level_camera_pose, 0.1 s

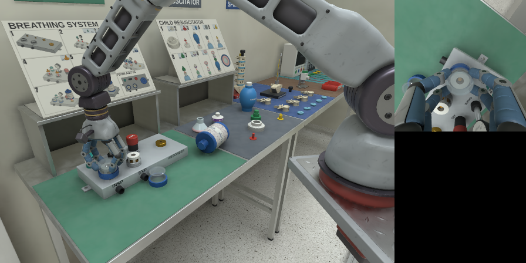R -267 390 616, 1 100 0, -98 1 18, 31, tips 18 -24 146, 18 24 146, -18 25 146, -18 -25 146. Base. Camera 472, 0 42 91, 100 0 0
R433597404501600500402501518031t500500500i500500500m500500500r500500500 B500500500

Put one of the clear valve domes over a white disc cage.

R433598404501600501423500564017t499511497i501485495m501484496r501515496
